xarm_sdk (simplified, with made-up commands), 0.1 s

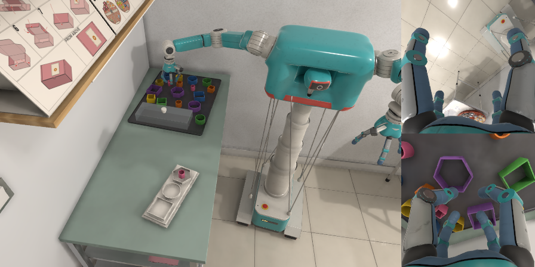R -47 -771 966, 1 1 -100, 42 -91 0, 43, tips 0 -28 123, 28 0 123, 0 28 123, -28 0 123. L 473 213 1223, 0 0 -100, 0 -100 0, 126, tips 0 73 123, 73 0 123, 0 -73 123, -73 0 123. Base. Camera 1297 -180 1929, -69 -20 -69, -29 96 1
right.set_servo_cartesian([-46.9, -770.7, 965.6, -179.8, -0.6, 25.1])
right.set_gripper_position(288)
right.move_thumb(0.0, -28.4, 122.9)
right.move_index(28.2, 0.0, 123.0)
right.move_middle(0.0, 27.7, 122.8)
right.move_ring(-28.2, 0.0, 122.8)
left.set_servo_cartesian([473.3, 213.4, 1223.4, 180.0, 0.1, 0.1])
left.set_gripper_position(850)
left.move_thumb(0.0, 72.7, 123.1)
left.move_index(72.8, 0.0, 123.1)
left.move_middle(0.0, -72.8, 123.1)
left.move_ring(-72.8, 0.0, 123.1)
base.move(0.0, 0.0, 0.0)

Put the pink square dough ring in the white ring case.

right.set_servo_cartesian([-94.8, -794.1, 964.6, -180.3, -0.5, 24.1])
right.move_thumb(0.0, -27.7, 123.1)
right.move_index(28.3, 0.0, 123.0)
right.move_middle(0.0, 27.4, 122.9)
right.move_ring(-28.5, 0.0, 122.7)
left.set_servo_cartesian([473.7, 213.4, 1223.2, 180.0, 0.1, 0.1])
